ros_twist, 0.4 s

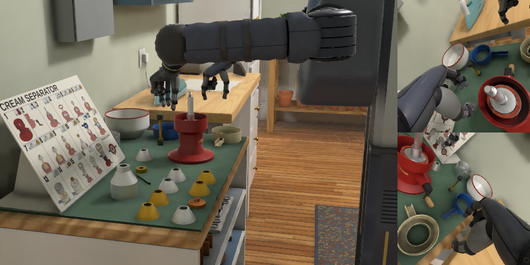R 426 -413 158, 0 -1 -100, 92 40 0, 37, tips 15 11 125, 15 83 126, 7 43 74, -10 40 66, -21 39 60. L 529 -152 181, 0 -1 -100, -62 79 -1, 40, tips 15 -18 124, 24 -73 125, 7 -74 125, -10 -40 66, -21 -39 60. Base. Camera 156 1319 517, 18 -95 -27, -98 -19 0

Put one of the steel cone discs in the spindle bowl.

right_twist: {linear: {x: 0.000, y: 0.000, z: 0.000}, angular: {x: 0.00, y: 0.00, z: 0.00}}
right_gripper: {position: 0.037}
right_thumb: {thumb_x: 0.000, thumb_y: 0.000, thumb_z: 0.000}
right_index: {index_x: 0.000, index_y: 0.000, index_z: 0.000}
right_middle: {middle_x: 0.000, middle_y: 0.000, middle_z: 0.000}
right_ring: {ring_x: 0.000, ring_y: 0.000, ring_z: 0.000}
right_little: {little_x: 0.000, little_y: 0.000, little_z: 0.000}
left_twist: {linear: {x: 0.147, y: 0.026, z: -0.164}, angular: {x: -0.03, y: -0.01, z: 0.00}}
left_gripper: {position: 0.018}
left_thumb: {thumb_x: 0.001, thumb_y: -0.014, thumb_z: 0.000}
left_index: {index_x: 0.000, index_y: 0.013, index_z: 0.000}
left_middle: {middle_x: 0.000, middle_y: 0.015, middle_z: 0.000}
left_ring: {ring_x: 0.000, ring_y: 0.000, ring_z: 0.000}
left_little: {little_x: 0.000, little_y: 0.000, little_z: 0.000}
cmd_vel: {linear: {x: 0.000, y: 0.000}, angular: {z: 0.000}}
